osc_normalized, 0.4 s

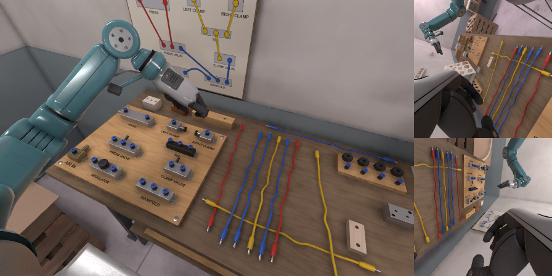R 528 -317 338, 75 15 -64, -20 98 0, 16, tips 18 25 106, 17 68 108, 6 43 74. L 480 235 261, 40 -9 -91, 13 99 -4, 13, tips 17 -27 106, 17 -67 107, 6 -43 74. Base. Head 25 46. Camera 128 34 585, 63 29 -72, 42 -91 0

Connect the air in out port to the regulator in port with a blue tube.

[0.000, 0.000, 0.000, 0.000, 0.000, 0.000, 0.66, 0.000, 0.000, 0.000, 0.000, 0.000, 0.000, 0.000, 0.000, 0.000, -0.240, -0.417, -0.390, 0.047, 0.575, 0.082, 0.79, 0.002, -0.007, 0.001, 0.001, 0.007, 0.004, 0.000, 0.000, 0.000, 0.000, 0.000, 0.000, 0.000, 0.000]
